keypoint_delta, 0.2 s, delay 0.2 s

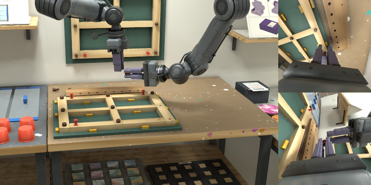R -37 486 1611, -95 9 31, -9 -100 3, 11. L -74 467 1624, 8 100 -2, 30 0 95, 20. Base. Camera 608, 1 33 94, 100 -2 0

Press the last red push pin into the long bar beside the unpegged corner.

R519462430539586487524614492 L442526545471502508515499497 B500500500
